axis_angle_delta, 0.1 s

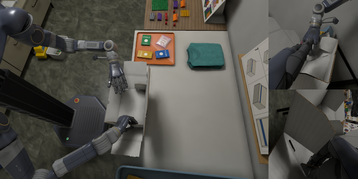R 558 -109 37, 60 2 -80, -11 99 -5, 0, tips 16 38 124, 21 52 125, 4 52 125, -12 49 122, -28 50 110. L 443 108 62, 7 -56 -83, -36 76 -54, 28, tips 56 -104 74, 26 -140 102, 5 -154 102, -18 -145 98, -39 -121 88. Base. Camera 654 -251 901, -11 38 -92, 99 9 -8

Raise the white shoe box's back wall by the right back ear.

right position: 0.1 -0.1 -0.3; rotation: -0.25 0.81 -0.54 0.3; thumb: 0.4 1.1 -0.4; index: -0.1 -0.4 -0.2; middle: 0.0 -0.1 0.0; ring: 0.1 -0.5 -0.2; little: 0.0 0.1 0.0
left position: 0.7 -0.1 -3.3; rotation: 0.68 0.23 -0.70 0.3; gripper: 2.8; thumb: 0.1 0.0 0.0; index: 0.0 -0.3 -0.4; middle: 0.0 -0.1 -0.1; ring: 0.0 0.0 0.0; little: 0.0 -0.2 -0.3
base: 0.0 0.0 0.0
